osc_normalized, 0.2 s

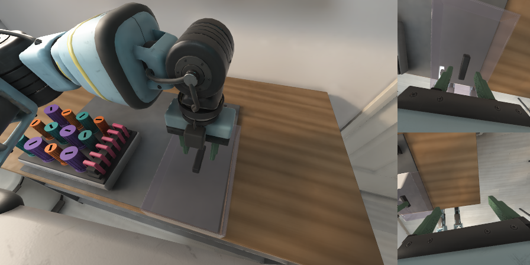R 411 -282 1083, 0 0 -100, 0 -100 0, 110. L 399 51 911, -1 1 -100, -6 -100 -1, 50. Base. Head 11 52. Camera 213 15 1220, 60 12 -79, 20 -98 0

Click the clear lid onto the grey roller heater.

[0.000, 0.000, 0.000, 0.000, 0.000, 0.000, -1.00, 0.013, -0.001, -0.121, 0.000, 0.000, 0.000, 0.09, 0.000, 0.000, 0.000, 0.000, 0.000]
